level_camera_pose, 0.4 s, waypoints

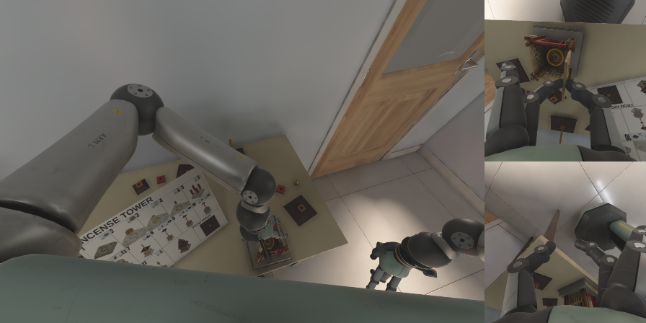R 435 734 97, -1 100 0, -37 0 -93, 30, tips 0 -25 145, 23 101 131, 0 23 146, -23 100 131. L 49 662 170, 11 99 4, -96 12 -25, 0, tips 0 8 144, 23 -83 144, 0 -8 146, -23 -77 146. Base. Camera 848, 0 82 57, 100 0 0
R609684274499600500463500407030t500500500i500500500m500500500r500500500 L512665293511599504404512475000t500500500i500500500m500500500r500500500 B500500500

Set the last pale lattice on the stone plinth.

R609684274499600500463500407029i500502498r500503497 L512667293511599504404512475000t500481490i500496497m500531481
